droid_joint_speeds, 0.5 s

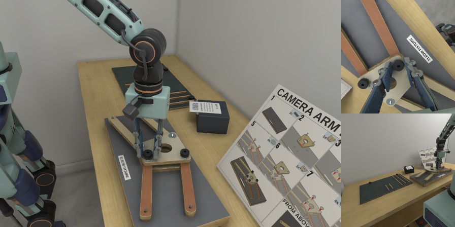R joints 58 49 21 81 -20 53 -93, 447 -406 100, 0 0 -100, -88 48 0, 30. Torso joints 440. Base. Camera 302 -897 541, 33 78 -53, 93 -36 5

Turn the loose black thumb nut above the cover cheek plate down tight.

[-0.12, -0.03, -0.20, -0.01, 0.20, -0.03, 0.65, 0.89, 0.000, 0.000, 0.000, 0.000]
